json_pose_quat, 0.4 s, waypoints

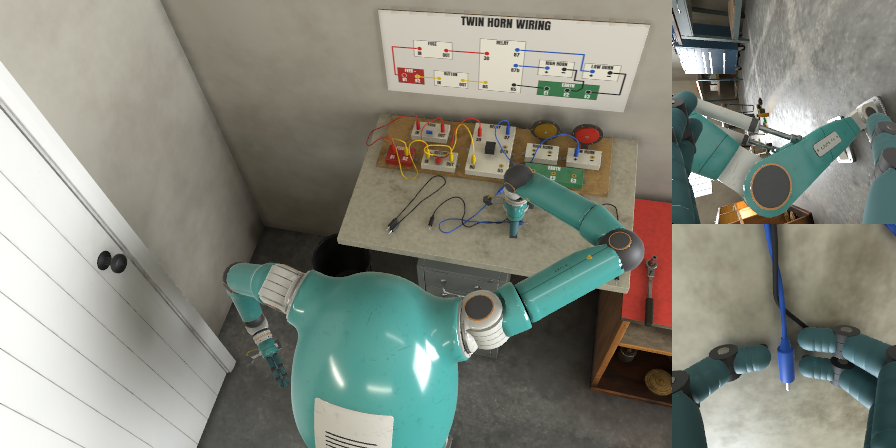R 490 -254 860, 10 0 -99, 99 11 10, 19, tips 0 -18 128, 12 18 131, -12 18 131. L 23 370 455, -68 -63 -38, 25 29 -93, 126, tips 0 75 145, 12 -74 147, -12 -74 147. Base. Camera -509 -291 2340, 50 29 -82, 29 -94 -16
{"right": {"position": [0.490, -0.254, 0.860], "rotation": [0.038, 0.667, 0.743, 0.033], "gripper": 0.019, "thumb": [0.000, -0.018, 0.128], "index": [0.012, 0.018, 0.131], "middle": [-0.012, 0.018, 0.131]}, "left": {"position": [0.023, 0.370, 0.455], "rotation": [0.235, -0.315, -0.768, 0.506], "gripper": 0.126, "thumb": [0.000, 0.075, 0.145], "index": [0.012, -0.074, 0.147], "middle": [-0.012, -0.074, 0.147]}, "base": [0.000, 0.000, 0.000]}

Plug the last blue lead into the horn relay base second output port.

{"right": {"position": [0.490, -0.255, 0.856], "gripper": 0.013, "thumb": [0.000, -0.015, 0.130], "index": [0.012, 0.013, 0.130], "middle": [-0.012, 0.013, 0.131]}, "left": {"position": [0.025, 0.370, 0.455], "rotation": [0.236, -0.319, -0.764, 0.509]}}
